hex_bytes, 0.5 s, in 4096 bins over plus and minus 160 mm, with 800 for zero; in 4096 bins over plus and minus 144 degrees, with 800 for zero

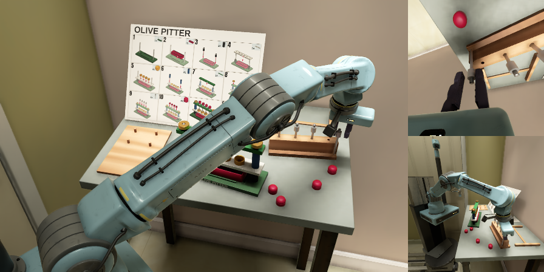R 339 644 828, 3 99 15, -94 -2 35, 22. Base. Camera 736, -2 62 79, 100 3 0

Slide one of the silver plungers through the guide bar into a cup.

8017FE805800800800DD0800800800
